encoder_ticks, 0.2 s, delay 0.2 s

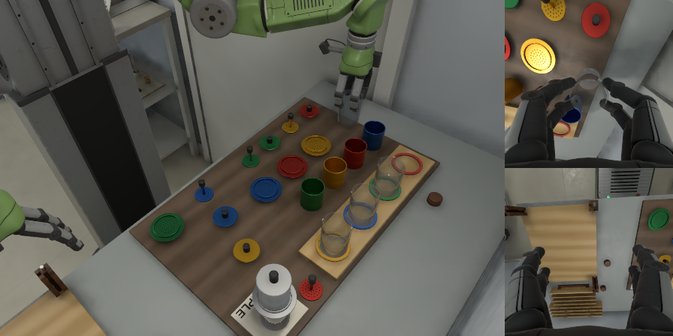R joints 22 -41 66 91 115 154 2, 344 -304 214, 0 0 -100, 0 100 0, 126, tips 18 -74 147, 18 74 147, -18 74 147, -18 -74 147. L joints 39 -3 27 77 136 126 23, 391 448 96, 0 0 -100, -28 96 0, 39, tips 19 27 146, 18 -28 146, -18 -25 146, -18 26 146. Torso joints 847. Base. Camera 786 -260 702, -50 46 -73, 72 70 -5
2300,1579,2796,3078,3352,3802,2076,126,18,-74,147,18,74,147,-18,74,147,-18,-74,147,2491,2009,2358,2925,3593,3477,2311,39,19,27,146,18,-28,146,-18,-25,146,-18,26,146,847,0,0,2048

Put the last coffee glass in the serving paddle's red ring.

2299,1581,2796,3076,3352,3802,2077,126,18,-74,147,18,74,147,-18,74,147,-18,-74,147,2436,2068,2413,2881,3511,3602,2284,23,19,14,143,18,-8,140,-18,-8,141,-18,7,140,847,0,0,2048
